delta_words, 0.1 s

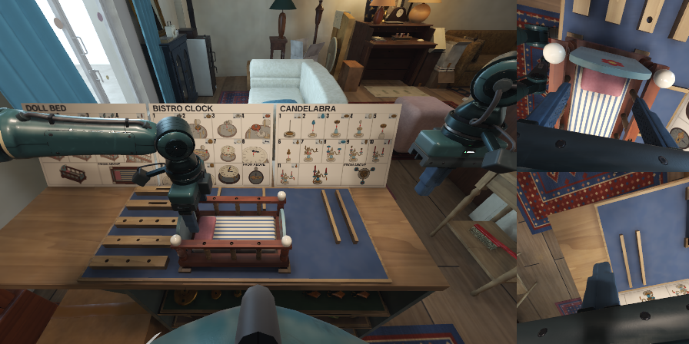R 332 295 286, 0 100 0, -100 0 2, 0. L -146 402 311, 0 100 1, 0 -1 100, 82. Base. Head 0 41. Camera 560, 0 66 75, 100 0 0

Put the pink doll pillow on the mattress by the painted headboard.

R right 0 L left 12 up 49 near 7 tipaway 0 B500500500 E499499
